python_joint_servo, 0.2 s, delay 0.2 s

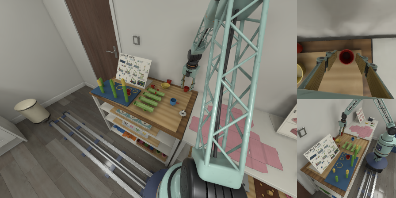R joints 33 39 103 -11 30 37, 701 -469 62, 8 -16 -98, -87 -49 1, 73. Torso joints 31. Base. Head -20 43. Camera 58 182 666, 69 -25 -68, -34 -94 0
arm.servo_j([0.573, 0.675, 1.804, -0.185, 0.515, 0.644])
arm.gripper.move(0.073)
torso.move(0.031)
base.move(0.000, 0.000, 0.000)
head.move(-0.348, 0.752)

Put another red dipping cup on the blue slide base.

arm.gripper.move(0.050)
